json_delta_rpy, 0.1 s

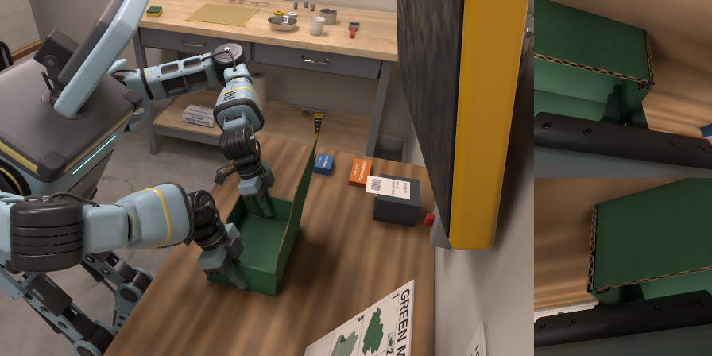R 575 -101 24, 51 0 -86, -1 100 0, 10. L 564 139 33, 40 2 -91, -4 100 0, 10. Base. Camera 802 -722 803, -22 77 -60, 95 30 3

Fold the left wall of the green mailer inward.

{"right": {"grip": 0.08}, "left": {"position": {"x": 0.4, "y": 0.3, "z": -0.5}, "rotation": {"roll": -0.1, "pitch": -0.9, "yaw": 0.0}, "grip": 0.06}}
